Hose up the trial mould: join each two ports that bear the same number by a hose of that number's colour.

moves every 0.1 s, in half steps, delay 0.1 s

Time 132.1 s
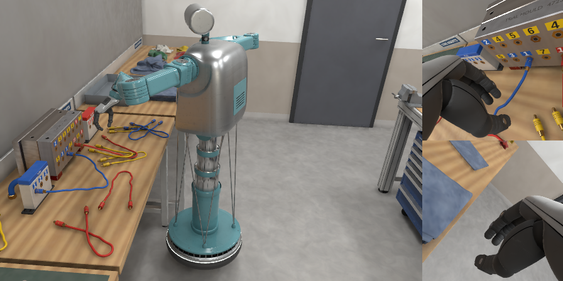C527 R491667836500600500506500600027t515526624i521568626m504568625e563611813 L384678631498600501570501572029t515475624i521431626m504431625e422615583

L467542618501502503500e396504607
L465538617503504503500e416514612
L467540618e430518613
L467542616503504503500e443520613
L467540611
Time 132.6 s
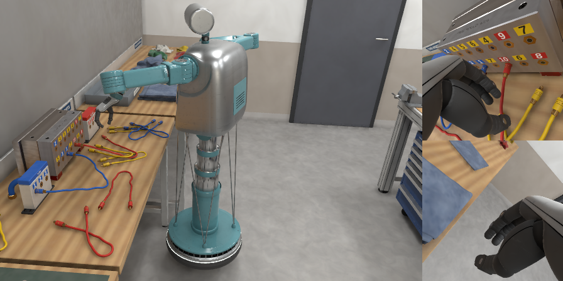C527 R491667836500600500506500600027t515526624i521568626m504568625e563611813 L375688662496600502571501570029t515475624i521431626m504431625e400618613

L471534600501502503500
L476530587501502503500
L481524572
L484520556
L491510533502502501500
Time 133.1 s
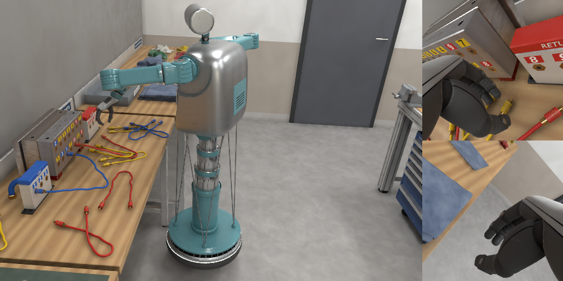C527 R491667836500600500506500600027t515526624i521568626m504568625e563611813 L368697685495600503572502569029t515475624i521431626m504431625e396624635

hold
hold
hold
L500500500
hold
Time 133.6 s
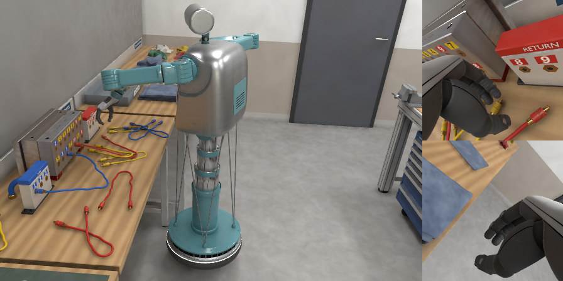C527 R491667836500600500506500600027t515526624i521568626m504568625e563611813 L368698688495600503573502569029t515475624i521431626m504431625e396625636

L497516503501498503500
L495544509504494506500e502520518
L493564513504494506500
L492566510503496503500
L493562508504498501500
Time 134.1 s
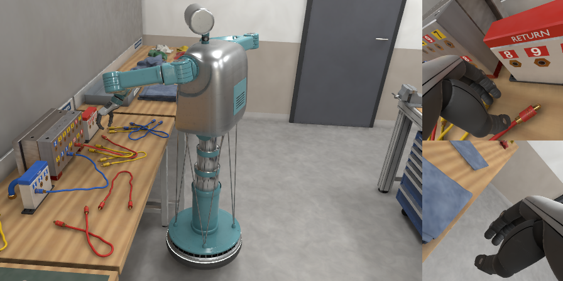C527 R491667836500600500506500600027t515526624i521568626m504568625e563611813 L366709690492599506570502571029t515475624i521431626m504431625e397631640

L494562504
L495558502
L495554502e508528524
L497540503
L499520502
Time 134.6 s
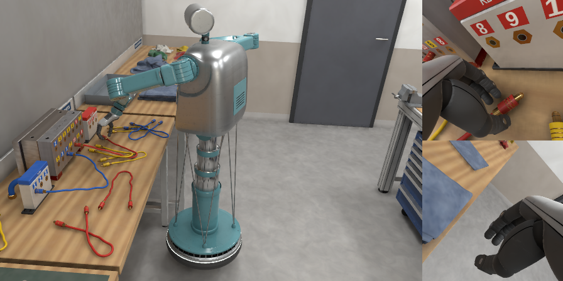C527 R491667836500600500506500600027t515526624i521568626m504568625e563611813 L365723691491599507570501571029t515475624i521431626m504431625e399639645

hold
L500502500500500500500
Lt500496500i500506499m500504500
hold
L500504500i500506500
Lt500496500i500504500m500504500
